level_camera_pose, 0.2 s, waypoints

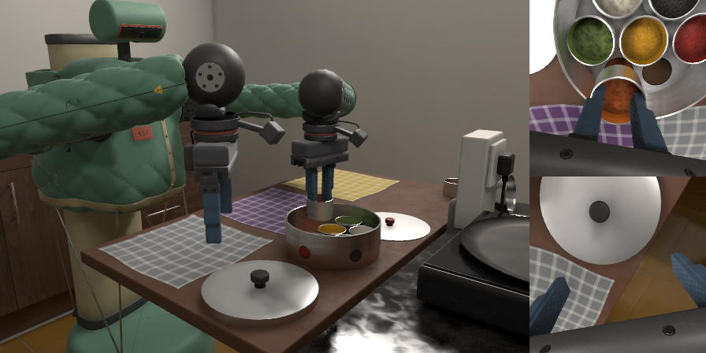R -71 233 627, 0 100 0, -5 0 -100, 110. L 105 278 853, 0 100 0, -82 0 -58, 27. Base. Camera 1146, 0 26 97, 100 2 0
R482558407500600500495500400110 L526569463500600500418500442027 B500500500

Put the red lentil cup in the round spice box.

R482558407500600501494501400110 L526572463500600500418500442033
